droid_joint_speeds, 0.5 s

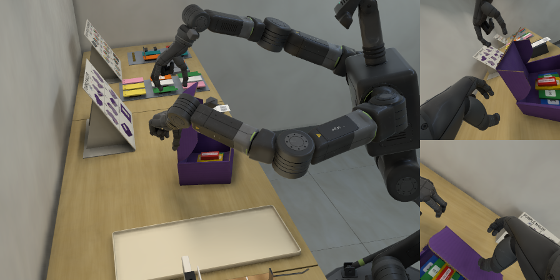R joints 125 0 -93 36 92 -79 28, 683 -13 1097, -5 -1 -100, 99 15 -5, 61, tips 15 9 124, 24 85 125, 6 85 125, -10 40 66, -21 39 59. L joints 93 38 -60 64 106 -62 -32, 678 180 985, 14 -33 -93, -59 73 -35, 42, tips 15 -18 125, 23 -75 125, 6 -75 125, -10 -40 66, -21 -39 59. Torso joints 183. Base. Camera 381 1759 1643, 10 -92 -38, -99 -8 -8

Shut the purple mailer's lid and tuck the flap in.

[0.02, 0.17, -0.08, 0.38, 0.02, 0.05, 0.21, 0.37, 0.000, 0.000, 0.000, 0.000, 0.000, 0.000, 0.000, 0.000, 0.000, 0.000, 0.000, 0.000, 0.000, 0.000, 0.000, 0.00, -0.01, 0.00, 0.00, -0.01, 0.01, 0.00, 0.66, 0.000, -0.010, 0.000, 0.000, 0.010, -0.002, 0.000, 0.010, 0.000, 0.000, 0.000, 0.000, 0.000, 0.000, 0.000, 0.000, 0.000, 0.000, 0.000]
